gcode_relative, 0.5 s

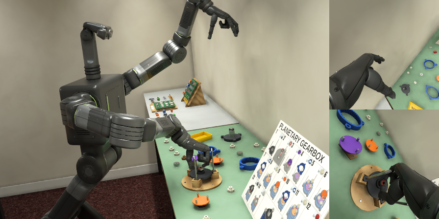R 435 -82 54, 10 -16 -98, 80 61 -2, 9, tips 18 30 107, 18 62 108, 6 45 63, -10 43 56, -22 42 51. L 526 301 535, 0 0 -100, -100 0 0, 96, tips 15 12 123, 24 -105 124, 6 -106 125, -10 -40 66, -21 -39 60. Base. Camera 669 -1317 628, -26 93 -24, 96 24 -12

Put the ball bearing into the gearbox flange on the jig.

T1 G91 G1 X-0.7 Y1.0 Z-5.7 A0.2 B0.5 C0.0 S0.0
